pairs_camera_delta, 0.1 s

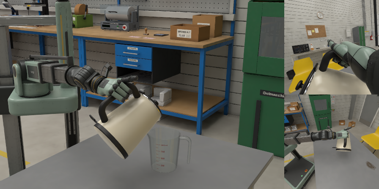R -22 19 1172, 82 57 -5, 9 -21 -97, 0, tips 64 95 79, 22 34 64, 5 37 55, -12 38 59. Camera 662, 0 -96 -29

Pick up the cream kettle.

position x=+20 y=-14 z=+8 rotation rx=-6.7 ry=-1.8 rz=+11.3 grip=+1 thumb thumb_x=+0 thumb_y=+0 thumb_z=+0 index index_x=+0 index_y=+2 index_z=-3 middle middle_x=+1 middle_y=+4 middle_z=-1 ring ring_x=+0 ring_y=+2 ring_z=-3
